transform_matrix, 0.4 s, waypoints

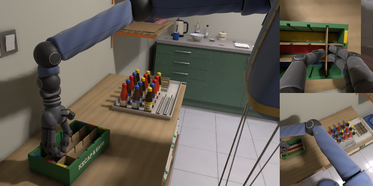R 776 226 82, -17 9 -98, 10 99 7, 10, tips 0 -16 176, 15 17 178, -15 15 178. Base. Camera 288 879 663, 26 -88 -39, -95 -31 7
matrix: -0.980 0.100 -0.171 0.776 0.086 0.992 0.089 0.226 0.179 0.073 -0.981 0.082; gripper: 0.010; thumb: 0.000 -0.016 0.176; index: 0.015 0.017 0.178; middle: -0.015 0.015 0.178
base: 0.000 0.000 0.000

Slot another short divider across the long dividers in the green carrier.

matrix: -0.992 0.086 -0.095 0.746 0.079 0.994 0.079 0.161 0.101 0.070 -0.992 0.112; gripper: 0.011; thumb: 0.000 -0.018 0.176; index: 0.015 0.016 0.178; middle: -0.015 0.016 0.178
